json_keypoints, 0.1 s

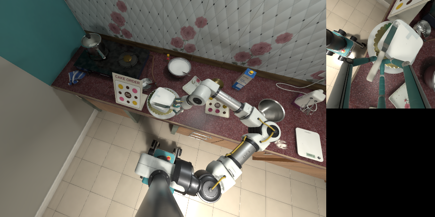R 436 33 164, 3 38 -93, 100 -2 2, 11, tips 0 -19 199, 3 8 198, -3 8 198. Base. Camera 114 12 959, 34 12 -93, 32 -95 0
{"arm": {"points": [432.8, -12.0, 275.0, 420.9, 33.4, 163.5, 452.0, 32.8, 164.3], "thumb": [0.0, -19.2, 199.1], "index": [3.4, 7.8, 198.4], "middle": [-2.8, 7.7, 198.5]}, "base": [0.0, 0.0, 0.000]}

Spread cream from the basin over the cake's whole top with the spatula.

{"arm": {"points": [436.3, -18.5, 274.0, 392.5, 27.7, 162.0, 486.1, 26.1, 163.9], "thumb": [0.0, 28.5, 176.4], "index": [-44.0, -24.9, 162.4], "middle": [44.1, -25.1, 162.3]}, "base": [0.0, -0.1, 0.000]}
